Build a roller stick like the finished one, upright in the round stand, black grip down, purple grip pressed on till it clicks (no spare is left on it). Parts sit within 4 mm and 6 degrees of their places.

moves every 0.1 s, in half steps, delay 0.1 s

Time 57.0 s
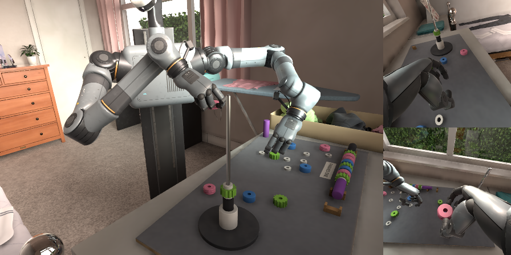C520 R511544421533588533558509419019t517522608i526570609m506545563r486542556e411559429 L567597449469591527549491587016t517477608i526431609m506456575r487460567e591524542

R466434429500512500500 L548514594503522500500
R476440419500512500500 L548516594503522500500
R487450411500514500500 L548516594503522500500e479514547
R501466403500514500500 L549516595503522500500e480506541
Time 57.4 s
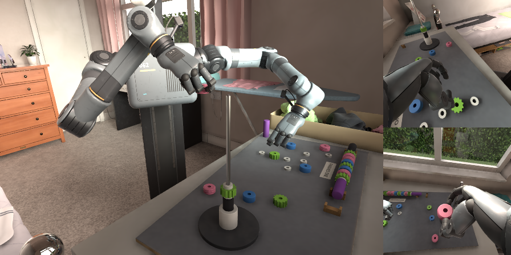C520 R504530405536588531550509414019t517522608i526570609m506545563r486542556e412550425 L577600469473591531563492578016t517477608i526431609m506456575r487460567e586528554

R515480401498514501500 L549514595503522500500e481506536
R524490404498514501500 L548514594503522500500e482506533
R529498410497512500500 L548516594503522500500
R523502432497508500500 L547516592503522500500e478526531
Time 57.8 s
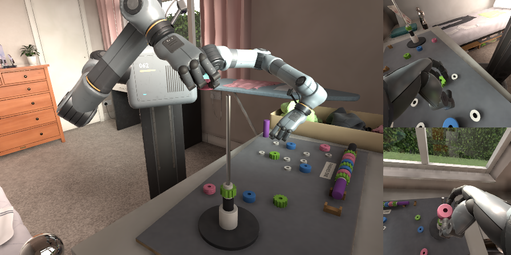C520 R509525381539588527541510409019t517522608i526570609m506545563r486542556e418541421 L589603492480591536576492564016t517477608i526431609m506456575r487460567e582529562

R516502457499506498500 L543514587503520500500e478526528
R508502480 L532510565503514500500
L520506542503510500500
L511504522
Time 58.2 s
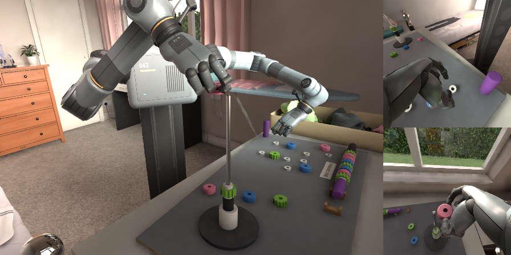C520 R511525375540588526539509408019t517522608i526570609m506545563r486542556e420539421 L596605506483591538583492556016t517477608i526431609m506456575r487460567e579532566

hold
hold
hold
hold
R513500508 L493510497
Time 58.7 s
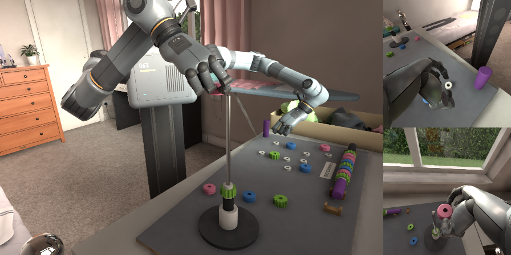C520 R511526375540588525538509408019t517522608i526570609m506545563r486542556e420539421 L596606507484591539583491555016t517477608i526431609m506456575r487460567e579532566

R525500514 L485524493
R529500516502500499500 L479540488
R528502515 L474552484
R518506512 L481546487
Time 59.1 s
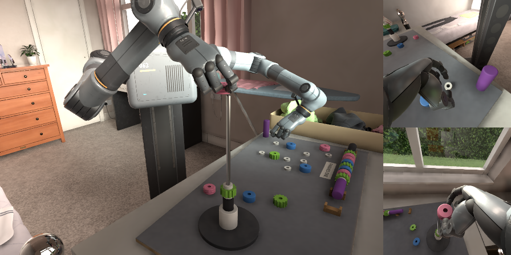C520 R516526378540588526539510408019t517522608i526570609m506545563r486542556e423539421 L593612505484590539583491555016t517477608i526431609m506456575r487460567e579535565

R509508506502500499500 L491532494t500497500i500503500
R502508503 L497516500t500495500i499505500
R500510500 L498504501499498498500
R500516500 L500500500499496498500i499505500
